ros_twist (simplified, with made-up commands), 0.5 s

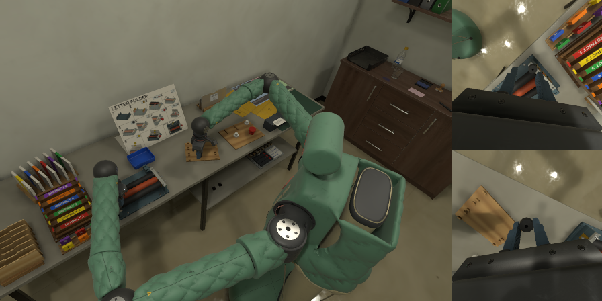R 650 -105 937, -1 0 -100, -28 96 0, 26. L 773 366 981, -1 0 -100, 97 24 -1, 38. Base. Camera 107 756 2052, 29 -63 -72, -86 -50 9

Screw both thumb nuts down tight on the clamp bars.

right_twist: {linear: {x: 0.067, y: 0.225, z: 0.029}, angular: {x: 0.00, y: -0.01, z: 0.42}}
right_gripper: {position: 0.000}
left_twist: {linear: {x: 0.045, y: -0.027, z: -0.113}, angular: {x: 0.00, y: 0.00, z: 0.14}}
left_gripper: {position: 0.038}
cmd_vel: {linear: {x: 0.000, y: 0.000}, angular: {z: 0.000}}
